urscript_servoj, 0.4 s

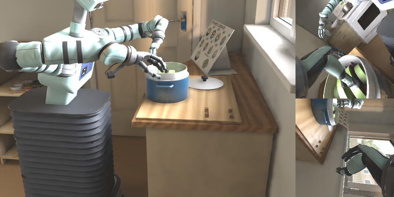R joints 97 122 -76 122 153 -27 -82, 519 -338 264, 76 0 -64, 22 94 26, 31, tips 13 18 105, 18 61 105, 3 62 106. L joints 83 72 -46 120 137 -72 -6, 438 88 182, 0 -16 -99, 3 99 -16, 81, tips 13 13 102, 18 -90 103, 4 -92 104. Torso joints 131. Base. Camera 648 -1375 589, -15 92 -37, 99 15 -3
servoj([1.7015, 2.1349, -1.3234, 2.1370, 2.6776, -0.4706, -1.4396]) # right
rq_move(158) # right
set_thumb([0.013, 0.018, 0.105]) # right
set_index([0.018, 0.061, 0.105]) # right
set_middle([0.003, 0.062, 0.106]) # right
servoj([1.4561, 1.2534, -0.7951, 2.0953, 2.3967, -1.2498, -0.1115]) # left
rq_move(0) # left
set_thumb([0.013, 0.013, 0.102]) # left
set_index([0.018, -0.090, 0.103]) # left
set_middle([0.004, -0.092, 0.104]) # left
set_torso([0.131])
set_base([0.000, 0.000, 0.0000])

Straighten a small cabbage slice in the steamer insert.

set_thumb([0.012, 0.018, 0.105]) # right
servoj([1.4153, 1.2421, -0.8021, 2.1004, 2.3644, -1.2323, -0.1412]) # left
set_thumb([0.013, 0.011, 0.102]) # left
set_index([0.018, -0.089, 0.103]) # left
set_middle([0.003, -0.090, 0.104]) # left
set_base([0.000, 0.000, -0.0004])
